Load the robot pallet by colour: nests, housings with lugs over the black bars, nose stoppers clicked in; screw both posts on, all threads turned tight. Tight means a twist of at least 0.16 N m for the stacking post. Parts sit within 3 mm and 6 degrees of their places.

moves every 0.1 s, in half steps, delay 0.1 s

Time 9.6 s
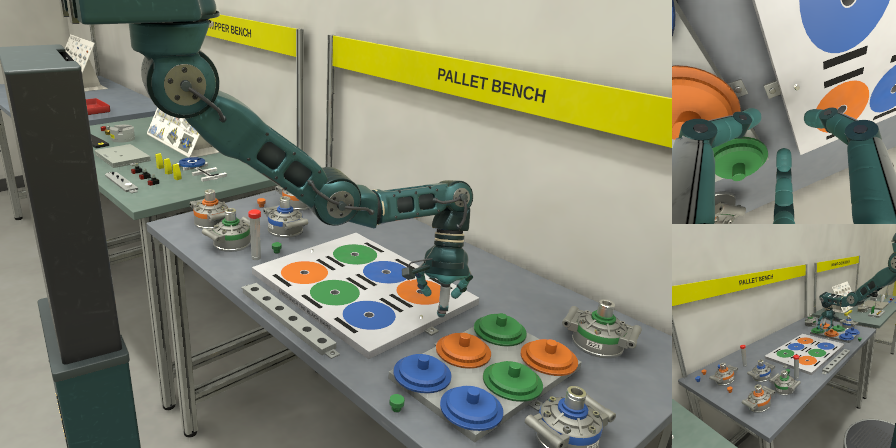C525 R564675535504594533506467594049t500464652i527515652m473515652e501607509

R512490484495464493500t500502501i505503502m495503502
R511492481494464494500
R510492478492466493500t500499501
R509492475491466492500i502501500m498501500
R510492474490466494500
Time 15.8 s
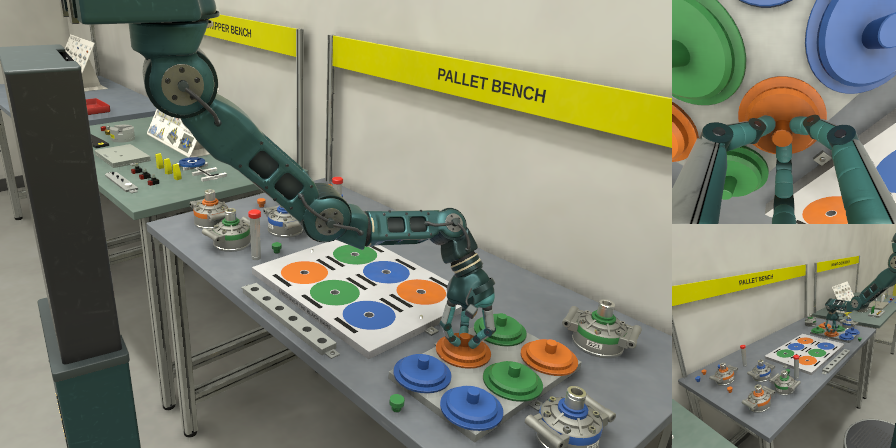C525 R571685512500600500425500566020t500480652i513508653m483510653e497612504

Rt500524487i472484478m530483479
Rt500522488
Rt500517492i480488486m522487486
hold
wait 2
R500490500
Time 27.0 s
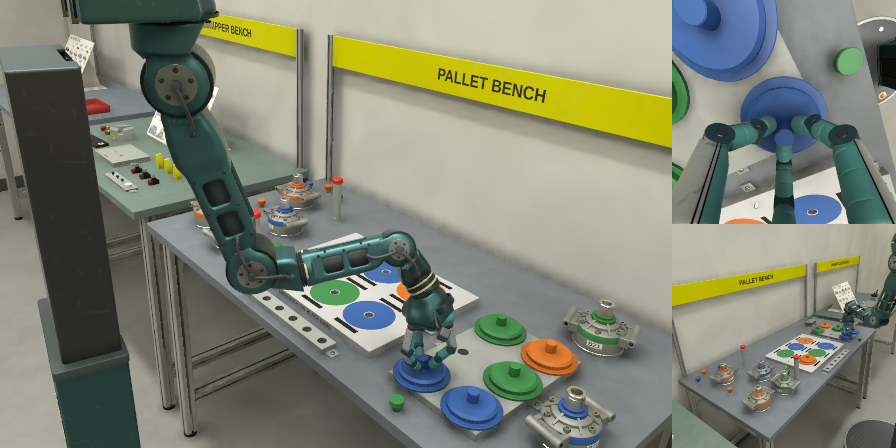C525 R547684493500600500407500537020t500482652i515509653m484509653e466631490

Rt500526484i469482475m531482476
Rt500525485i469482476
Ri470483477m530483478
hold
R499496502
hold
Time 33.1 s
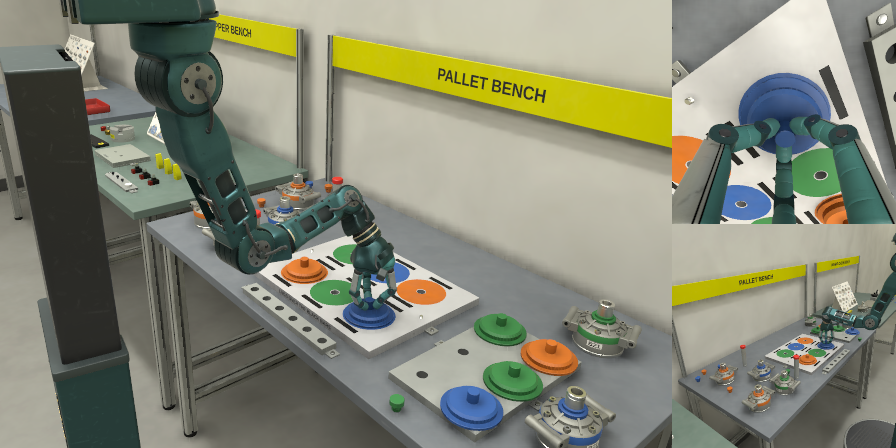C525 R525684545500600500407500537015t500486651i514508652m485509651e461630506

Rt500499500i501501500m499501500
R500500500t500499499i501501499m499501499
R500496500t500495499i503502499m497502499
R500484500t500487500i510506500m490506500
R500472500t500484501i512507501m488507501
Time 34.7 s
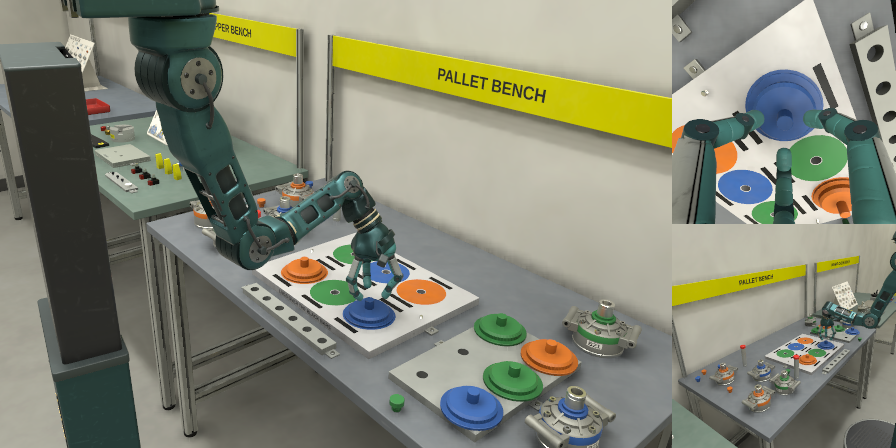C525 R525675545500600500407500537050t500467652i529516653m472516652e461626506

hold
hold
hold
hold
hold
B506500499
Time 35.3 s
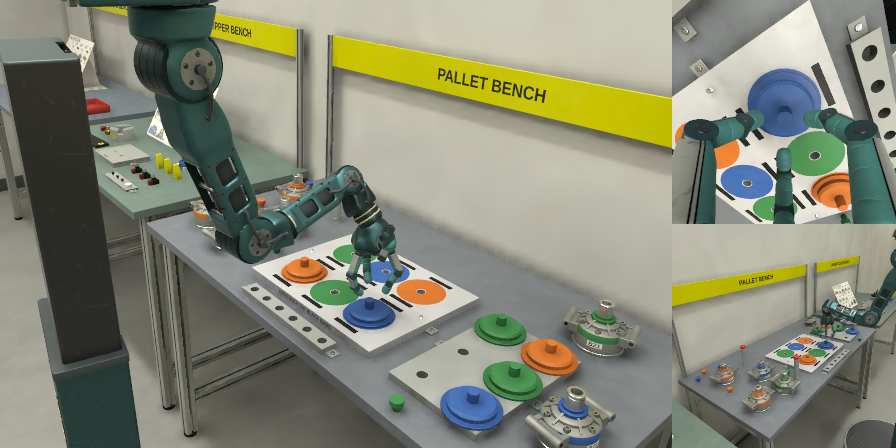C525 R525673545500600500407500537050t500467652i529516653m472516652e461625506

B517500496
B529500493
B540500490
B549499488
B556499486
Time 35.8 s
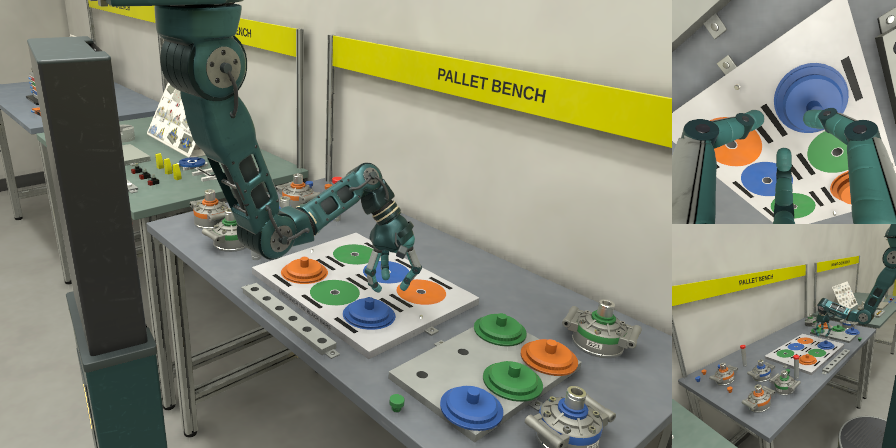C525 R541673550500600500408500539050t500467652i529516653m472516652e477625513

B561499486
B564499486
B565499485
B564499485
B561499486
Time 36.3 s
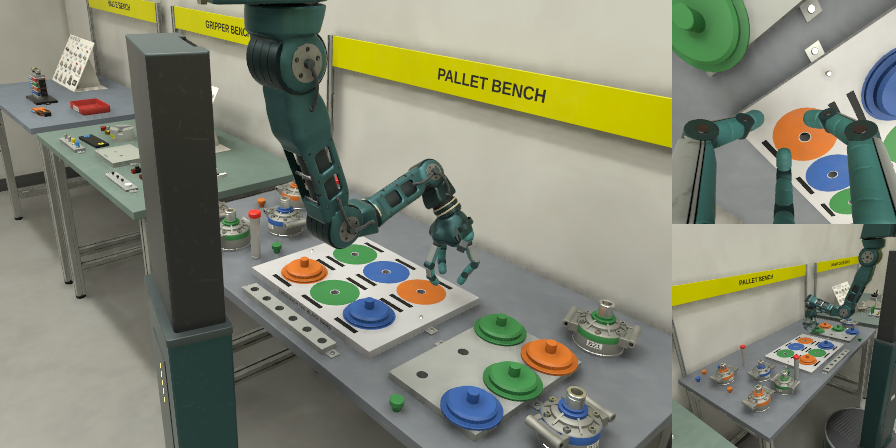C525 R573673558500600500410500544050t500467652i529516653m472516652e503625523

B555499487
B546499489
B536500492
B525500495
B513500497
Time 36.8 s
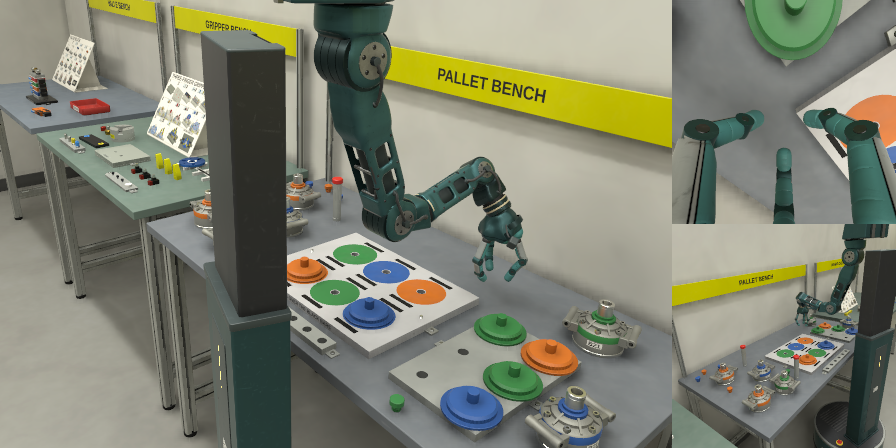C525 R600674563499600500412500548050t500467652i529516653m472516652e530625532

hold
hold
hold
hold
hold
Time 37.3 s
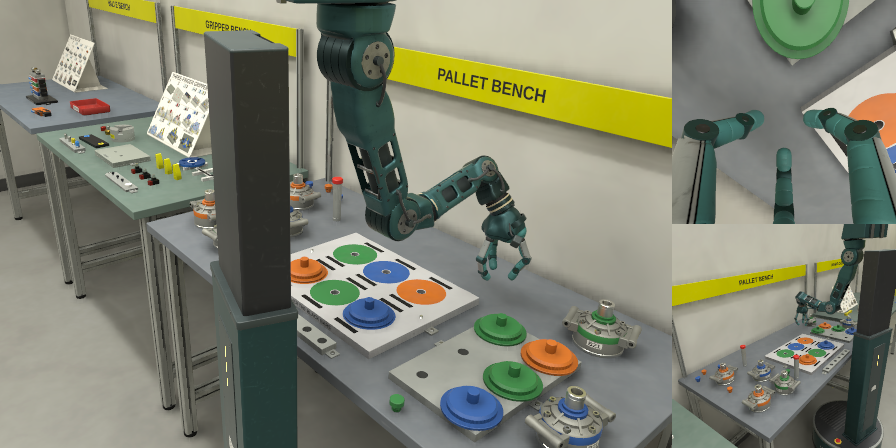C525 R600673563500600500412500548050t500467652i529516653m472516652e533625533

hold
hold
hold
hold
R498500492500498500500
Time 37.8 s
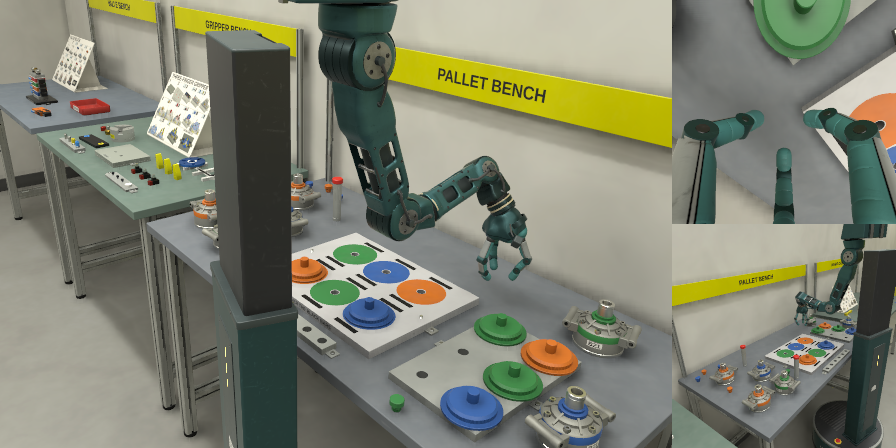C525 R601673563500600500412500548050t500467652i529516653m472516652e533625533

R499500481500496500500
R495500463500494500500
R493500448500490500500
R488500427500486500500
R486498414500486500500
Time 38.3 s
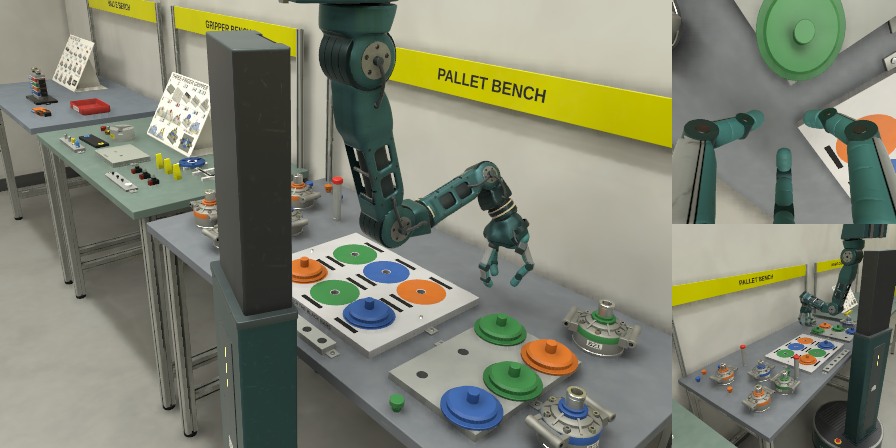C525 R599673552500600500409500541050t500467652i529516653m472516652e527627526

R486500414500486500500
R488504422500486500500
R491508438500488500500
R492510452498490499500
R496512470
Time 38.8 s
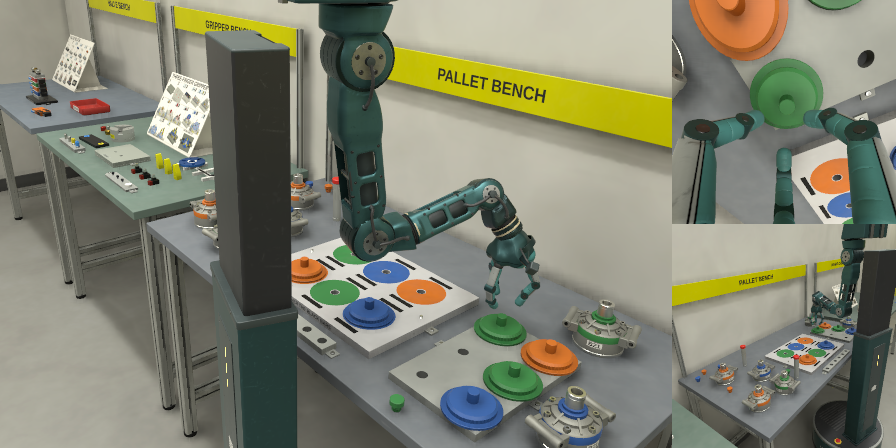C525 R596674533500600500405500530050t500467652i529516653m472516652e518629519

R499510486500498500500
R498506495
hold
hold
hold
R502508501t500504500i495497500m504498500
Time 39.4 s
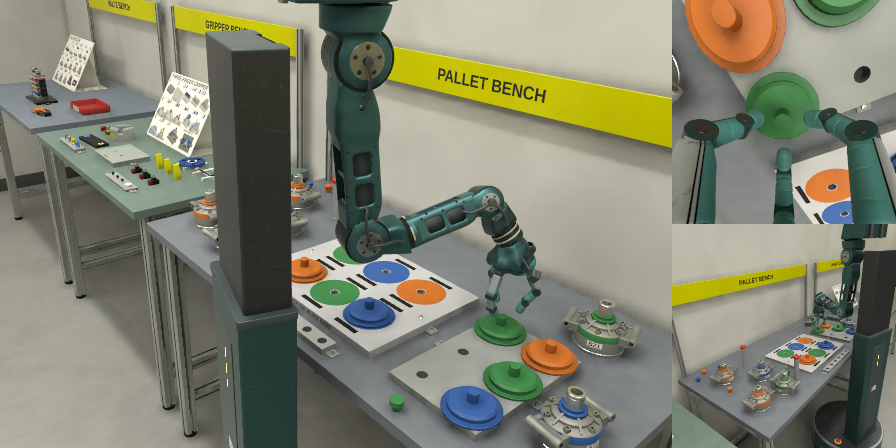C525 R596676531500600500404500529050t500467652i529516653m472516652e517629518

R502516501
R502524501t500504500m504498500
R500528500t500504500i495497500m504498500
R499528502t500504500i495497500m504498500
R499524502t500504500i495497500m504498500
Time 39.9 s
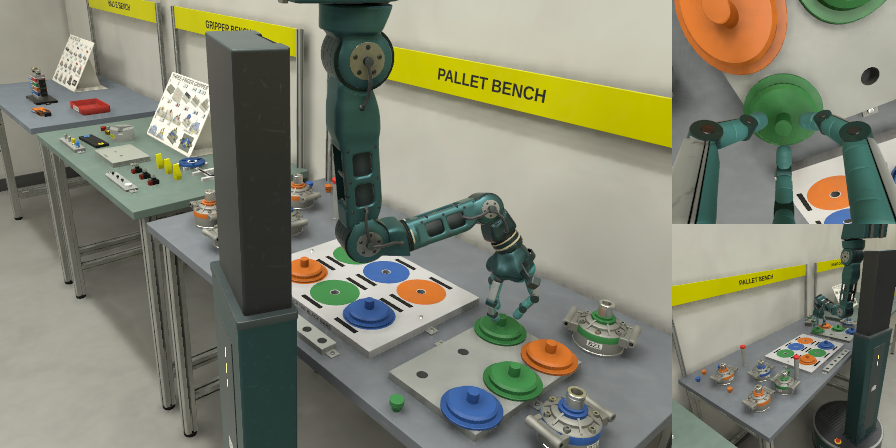C525 R596681531500600500404500529038t500472652i523513653m476514652e516629518

R500516500t500504500i495497499m504498500
R500510500t500504500i495497500m504498500
Rt500504500i495497500m504498500
Rt500504500m504498500
Rt500504500i495497500m504498500
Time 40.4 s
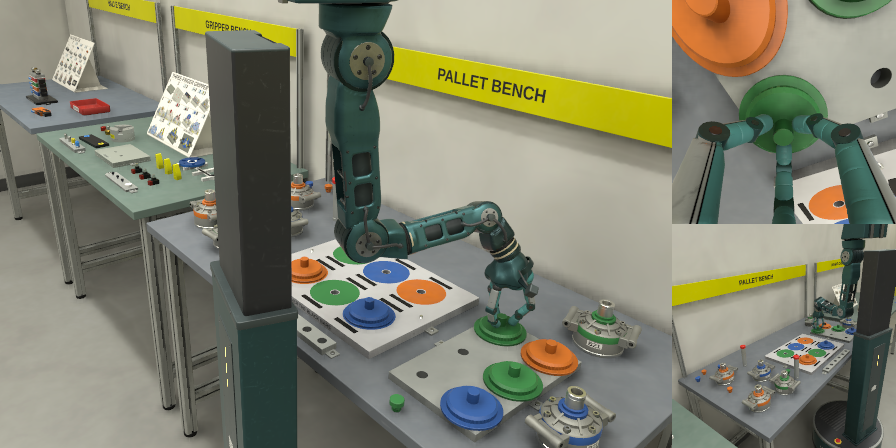C525 R596685531500600500404500529025t500478652i516509653m481511652e516629518

Rt500504500i500500499m504498500
Rt500504500m504498500
Rt500501500i497498499m501499500
Rt500509496i485491493m512493493
Rt500516491i476486486m521488486
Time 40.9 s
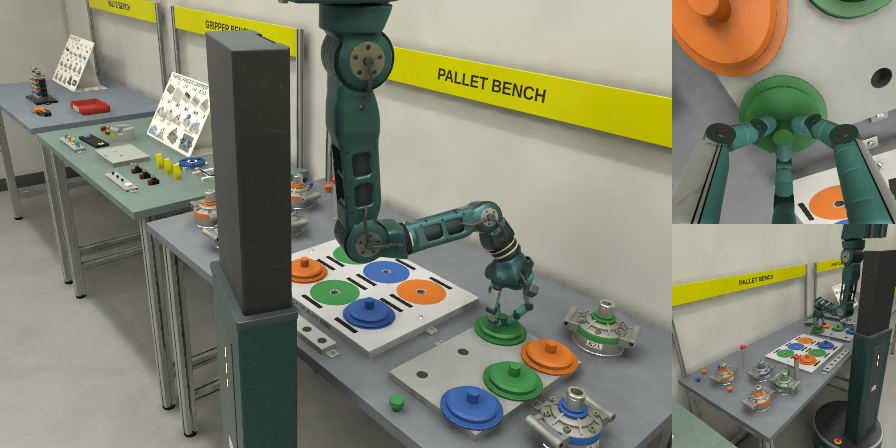C525 R596684531500600500404500529018t500482653i514508653m485509653e516629518

Rt500518490i475486484m523487484
hold
R501498498t500518490i476486483m523487484
R500490500m524486484
R500480500t500519489i475485482m524486483
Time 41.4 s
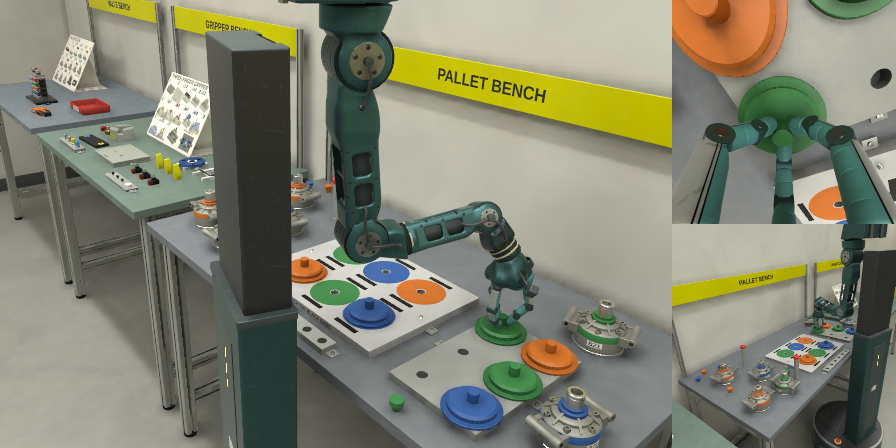C525 R596684531500600500404500529016t500483652i512507652m486508652e516630518

R500464500m525486483
R499450502t500520489i474485481m525486482
R492450509500498500500t500522487i471483478m528484479
R481458521500496500500t500524486i469482476m530483477
R464470539500494500500
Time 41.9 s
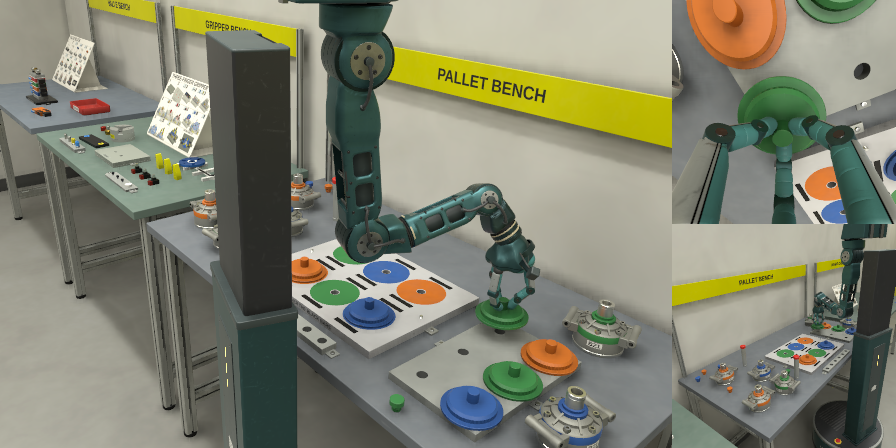C525 R594673533500600500404500528015t500483651i512507652m486508652e516630518

R450482557500492500500
R440490570499490502500
R433496579499490502500
R429498582500490500500
R430500580502488501500
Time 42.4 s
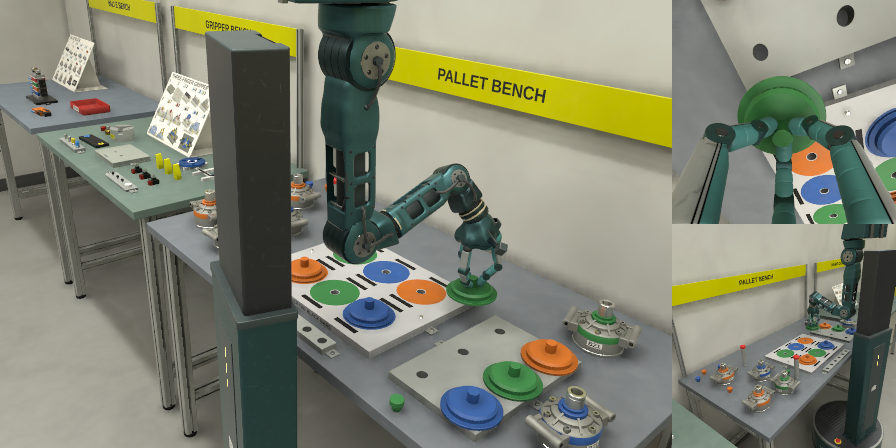C525 R578670552501600499402501519015t500483651i512507652m486508652e510630516

R430500580502488501500
R431500583502488501500
R431500583501488503500
R432500581501490503500
R429500582501490503500
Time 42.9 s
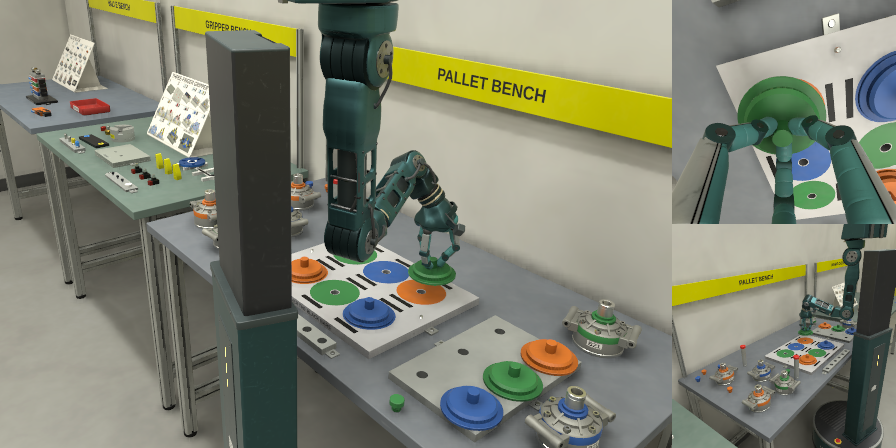C525 R559671574501600499400501508015t500483651i512507652m486508652e512630519

R429500582502488501500
R431498583502488501500
R431498583501488503500
R429498582501488503500
R430500580502488501500
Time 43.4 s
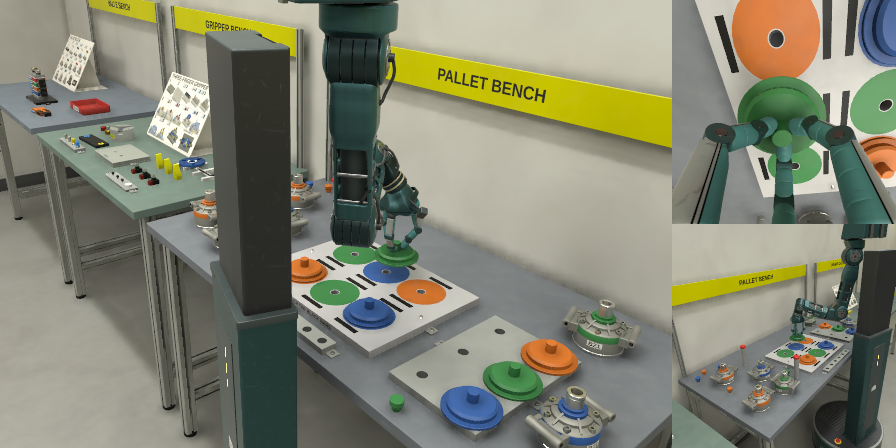C525 R542671594500600499400500498015t500483651i512507652m486508652e513629529

R432502581502488501500
R433504579499490502500
R437506572499490502500
R447512562502490501500
R461518545
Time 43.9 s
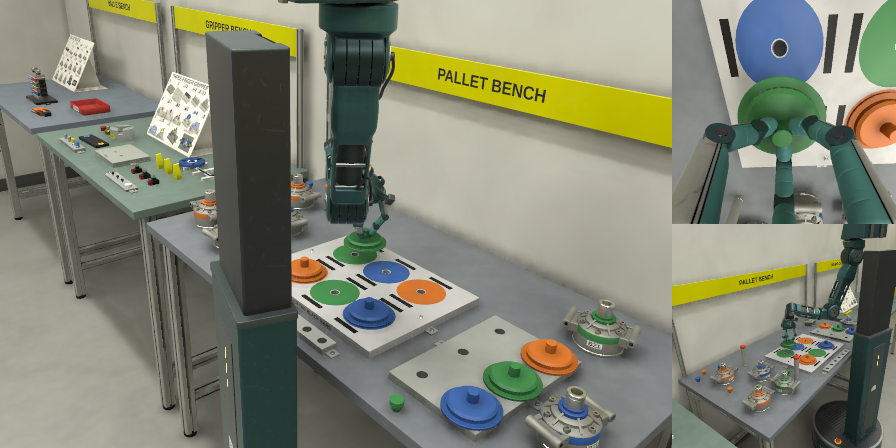C525 R524672615500600499401500488015t500483651i512507652m486508652e510624547

R474522529502496501500
R487520515
R495516504
R500508500
hold
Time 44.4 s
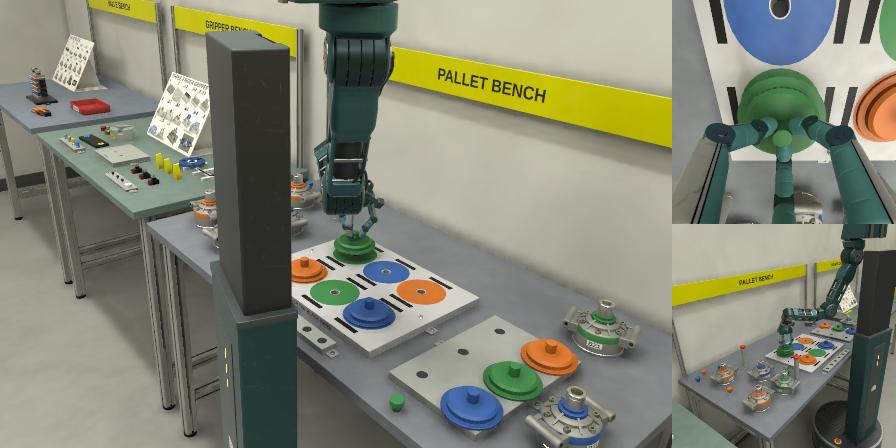C525 R519678620500600500401500485015t500483651i512507652m486508652e507622553

hold
hold
R503502499
R504504500
R504506500
R502506501
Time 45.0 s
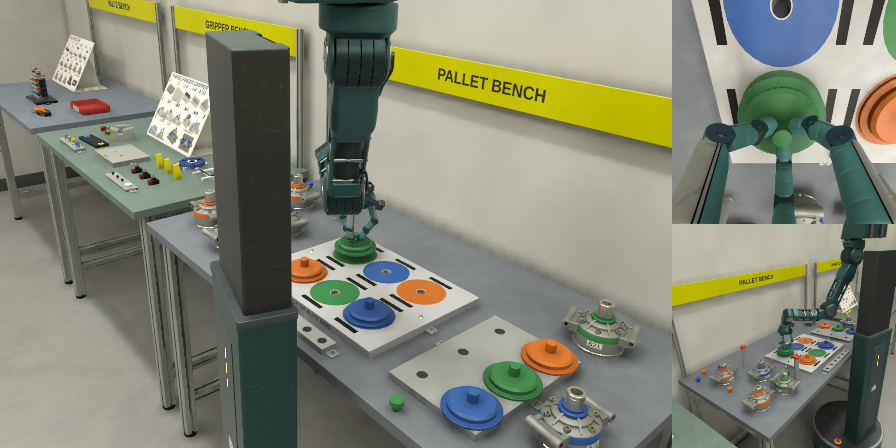C525 R519679621500600500401500486015t500483651i512507652m486508652e508622552

R500508500i470482477
R498510499
R498510499
R499510497
R500510500
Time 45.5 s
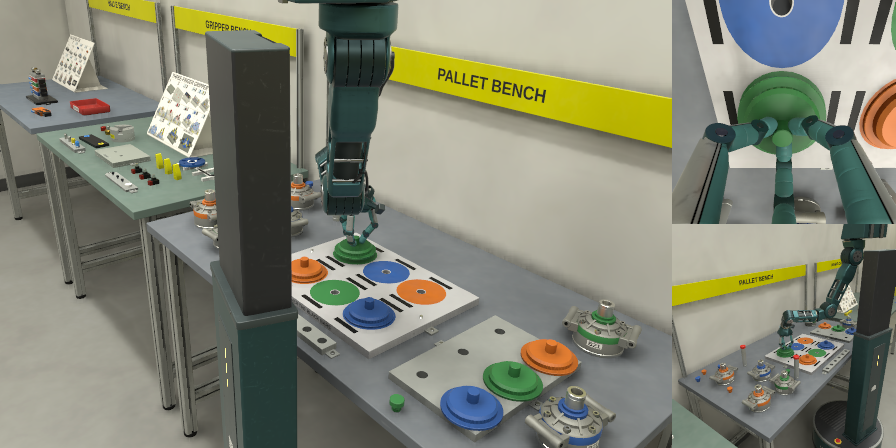C525 R519682621500600500401500485015t500483651i512507652m486508652e508622552

R500510500
R500510500
R501510498
hold
R500502500
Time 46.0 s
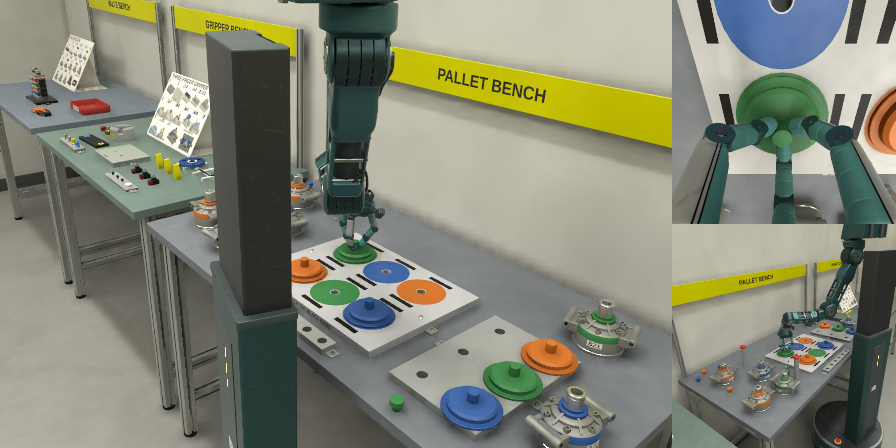C525 R519684620500600500401500485015t500483651i512507652m486508652e508622553

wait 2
Rt500515492i481489488m519488488
Rt500503499i496498499m504498499
Rt500499500i501500500m499500500
R500500500t500499500i501501500m499501500
R500500500t500498499i501501499m499501499
R500496500t500498499i502501499m498501499
R500492500t500492500i509505500m493504500
R501486498t500487501i515508500m488507501
